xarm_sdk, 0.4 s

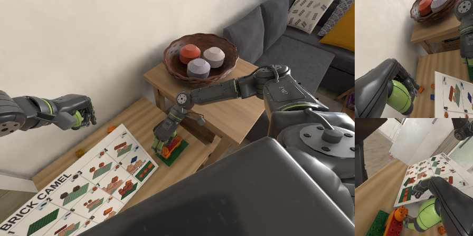R 311 -75 831, -18 28 -94, -34 88 33, 52, tips 15 13 124, 24 80 125, 7 80 125, -10 40 66, -21 39 59. L 405 111 1041, -1 0 -100, -81 58 0, 0, tips 21 -44 81, 17 -47 124, 6 -44 75, -10 -40 66, -22 -38 60. Base. Head -26 58. Camera 85 -30 1423, 48 -23 -85, -44 -90 0
right.set_servo_cartesian([310.8, -74.8, 830.6, 160.8, -3.2, -157.5])
right.set_gripper_position(463)
right.move_thumb(15.1, 13.0, 124.2)
right.move_index(23.8, 80.4, 125.4)
right.move_middle(6.7, 80.2, 125.0)
right.move_ring(-9.7, 39.9, 65.6)
right.move_little(-20.9, 39.1, 59.4)
left.set_servo_cartesian([404.6, 111.3, 1040.8, 179.9, -0.3, -125.5])
left.set_gripper_position(0)
left.move_thumb(21.2, -43.9, 80.5)
left.move_index(17.4, -46.7, 124.1)
left.move_middle(6.1, -43.8, 74.5)
left.move_ring(-9.6, -40.4, 65.9)
left.move_little(-22.4, -38.4, 60.1)
base.move(0.0, 0.0, 0.0)
head.move(-25.9, 57.8)

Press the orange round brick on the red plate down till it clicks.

right.set_servo_cartesian([311.0, -74.9, 830.5, 160.8, -3.2, -157.5])
right.set_gripper_position(431)
right.move_thumb(72.1, 76.7, 94.3)
right.move_index(26.0, 135.1, 104.3)
right.move_middle(4.7, 140.7, 113.3)
right.move_ring(-16.7, 89.5, 120.9)
right.move_little(-29.0, 59.1, 99.6)
left.set_servo_cartesian([404.4, 111.2, 1040.8, 179.9, -0.4, -125.5])
left.move_thumb(21.4, -44.0, 79.8)
left.move_index(16.9, -47.6, 125.1)
left.move_middle(6.1, -43.8, 74.4)
left.move_ring(-9.7, -40.4, 65.8)
left.move_little(-22.4, -38.4, 60.0)
base.move(0.1, -0.1, 0.0)
